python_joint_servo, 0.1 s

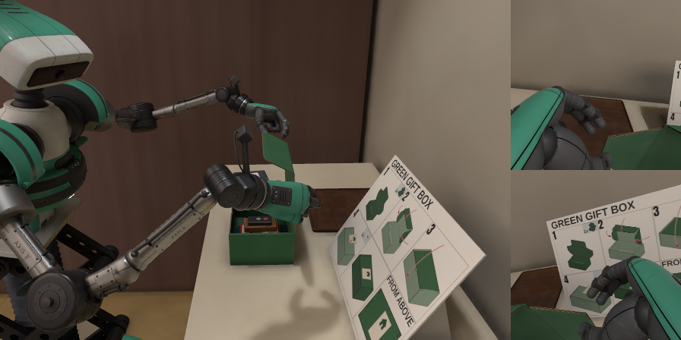R joints 51 31 -15 94 57 -65 52, 667 -151 229, 17 79 -59, 98 -21 0, 30, tips 15 24 124, 23 69 125, 6 69 125, -10 40 66, -21 39 60. L joints 53 62 -29 96 81 -46 46, 651 272 234, 28 -71 -65, -96 -25 -13, 30, tips 15 -25 124, 24 -69 126, 6 -69 125, -10 -40 66, -21 -39 60. Torso joints 216. Base. Camera 582 -920 626, 0 92 -39, 100 -1 -1
right.servo_j([0.886, 0.535, -0.262, 1.649, 1.000, -1.140, 0.910])
right.gripper.move(0.030)
right.move_thumb(0.015, 0.024, 0.124)
right.move_index(0.023, 0.069, 0.125)
right.move_middle(0.006, 0.069, 0.125)
right.move_ring(-0.010, 0.040, 0.066)
right.move_little(-0.021, 0.039, 0.060)
left.servo_j([0.922, 1.079, -0.502, 1.674, 1.405, -0.795, 0.804])
left.gripper.move(0.030)
left.move_thumb(0.015, -0.025, 0.124)
left.move_index(0.024, -0.069, 0.126)
left.move_middle(0.006, -0.069, 0.125)
left.move_ring(-0.010, -0.040, 0.066)
left.move_little(-0.021, -0.039, 0.060)
torso.move(0.216)
base.move(0.000, 0.000, 0.000)

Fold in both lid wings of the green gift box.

right.servo_j([0.885, 0.535, -0.261, 1.650, 1.002, -1.142, 0.909])
right.move_index(0.023, 0.070, 0.125)
right.move_middle(0.006, 0.068, 0.125)
right.move_little(-0.022, 0.039, 0.060)
left.servo_j([0.985, 0.985, -0.503, 1.503, 1.573, -0.890, 0.676])
left.move_ring(-0.010, -0.040, 0.065)
